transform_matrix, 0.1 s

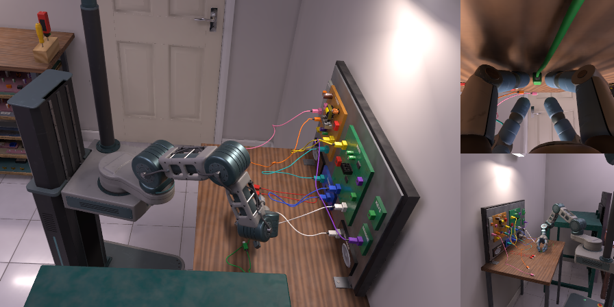R 503 73 30, -28 75 -60, -81 16 57, 37, tips 0 -28 157, 28 0 158, 0 28 158, -28 0 158. Base. Camera 528 -918 1068, -9 78 -62, 98 18 9
matrix: -0.516 -0.810 -0.279 0.503 -0.647 0.155 0.746 0.073 -0.561 0.565 -0.604 0.030; gripper: 0.037; thumb: 0.000 -0.028 0.157; index: 0.028 0.000 0.158; middle: 0.000 0.028 0.158; ring: -0.028 0.000 0.158
base: 0.000 0.000 0.000

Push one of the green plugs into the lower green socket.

matrix: -0.516 -0.809 -0.280 0.503 -0.648 0.155 0.746 0.073 -0.560 0.566 -0.604 0.027; gripper: 0.024; thumb: 0.000 -0.023 0.157; index: 0.023 0.000 0.158; middle: 0.000 0.023 0.158; ring: -0.023 0.000 0.158
